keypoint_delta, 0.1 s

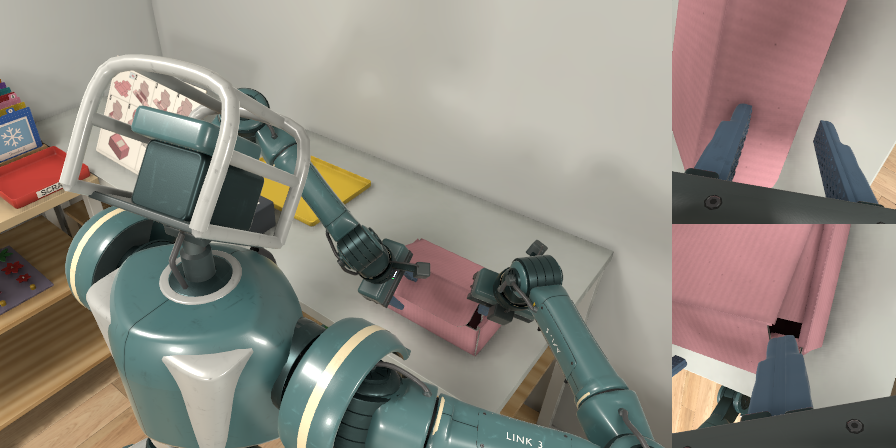R 254 750 744, -13 84 53, 92 30 -25, 0. L 115 772 817, 43 82 38, -47 56 -68, 50. Base. Camera 882, -1 60 80, 100 2 0

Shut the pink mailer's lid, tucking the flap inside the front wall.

R500501500496498501504501499 L512490517473510456477541461 B500500500
